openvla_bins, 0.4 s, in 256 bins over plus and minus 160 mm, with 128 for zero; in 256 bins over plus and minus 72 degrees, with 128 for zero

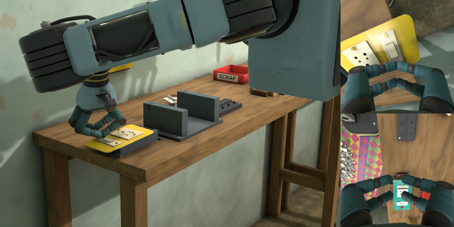R 264 -177 1500, 0 95 31, -79 -19 59, 14, tips 19 -15 109, 19 15 109, -19 15 109, -19 -15 110. L -163 54 1164, -2 90 43, -87 19 -45, 0, tips 19 6 108, 19 -6 109, -19 -5 108, -19 5 108. Base. Camera 434, 0 -95 -31

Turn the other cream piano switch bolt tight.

128 128 128 128 128 128 31 128 128 128 128 128 128 128 128 128 128 128 128 141 128 127 130 210 150 0 128 128 128 128 128 128 128 128 128 128 128 128 128 128 128
